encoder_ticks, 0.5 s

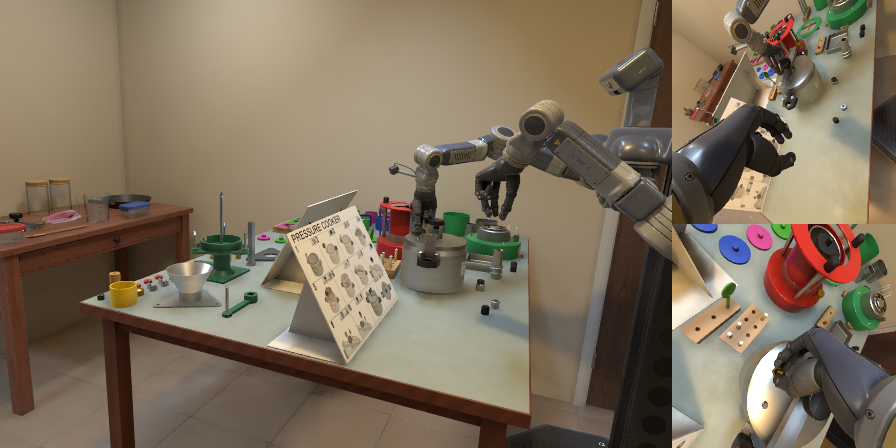R joints -10 103 -119 40 107 -93 127, 593 7 175, -4 34 -94, 12 -93 -34, 9, tips 15 33 124, 24 56 126, 7 57 125, -10 41 61, -22 40 55. L joints 90 85 -53 101 116 -97 -33, 359 351 312, 0 0 -100, -62 79 0, 21, tips 15 -29 124, 24 -65 125, 6 -65 126, -10 -40 66, -22 -39 60. Torso joints 559. Base. Camera 369 1457 493, 32 -92 -21, -94 -33 4
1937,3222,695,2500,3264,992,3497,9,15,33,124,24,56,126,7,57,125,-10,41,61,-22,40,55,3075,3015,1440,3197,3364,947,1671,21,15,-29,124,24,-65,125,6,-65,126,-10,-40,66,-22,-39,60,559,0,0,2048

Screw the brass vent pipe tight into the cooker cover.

1944,3222,703,2514,3250,1005,3438,12,15,31,124,24,58,126,7,59,125,-10,41,61,-21,40,55,3075,3015,1440,3196,3364,947,1671,21,15,-29,124,24,-65,125,6,-65,126,-10,-40,65,-21,-39,59,559,0,0,2048
